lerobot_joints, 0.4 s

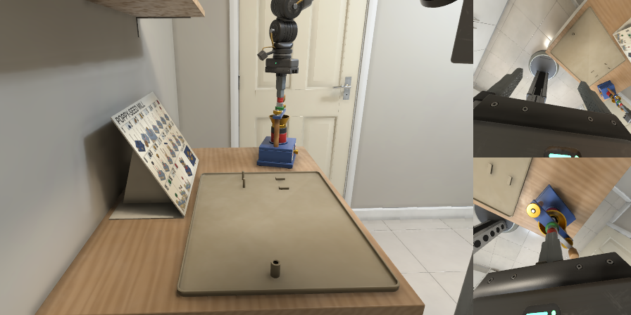R joints 49 114 -79 105 -60 8 -110, 172 -696 1113, 0 0 -100, 24 -97 0, 0. L joints 154 -13 -132 87 -27 64 -156, 454 -48 1431, 0 0 -100, 0 -100 0, 110. Torso joints 935. Base. Camera 876 193 1275, -48 -81 -34, -86 51 -1
{"right_j1.pos": 49.1, "right_j2.pos": 114.2, "right_j3.pos": -79.2, "right_j4.pos": 104.7, "right_j5.pos": -59.5, "right_j6.pos": 8.3, "right_j7.pos": -109.6, "right_grip.pos": 0, "left_j1.pos": 153.7, "left_j2.pos": -12.6, "left_j3.pos": -132.1, "left_j4.pos": 86.9, "left_j5.pos": -26.6, "left_j6.pos": 63.9, "left_j7.pos": -156.0, "left_grip.pos": 100, "t1.pos": 935.0, "forward.pos": 0.0, "left.pos": 0.0, "turn_left.pos": 0.0}

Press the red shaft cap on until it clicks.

{"right_j1.pos": 48.9, "right_j2.pos": 112.5, "right_j3.pos": -81.4, "right_j4.pos": 102.5, "right_j5.pos": -57.6, "right_j6.pos": 8.2, "right_j7.pos": -110.5, "right_grip.pos": 0, "left_j1.pos": 153.7, "left_j2.pos": -12.6, "left_j3.pos": -132.1, "left_j4.pos": 87.0, "left_j5.pos": -26.6, "left_j6.pos": 63.8, "left_j7.pos": -156.0, "left_grip.pos": 100, "t1.pos": 934.4, "forward.pos": -0.2, "left.pos": 0.0, "turn_left.pos": 0.0}
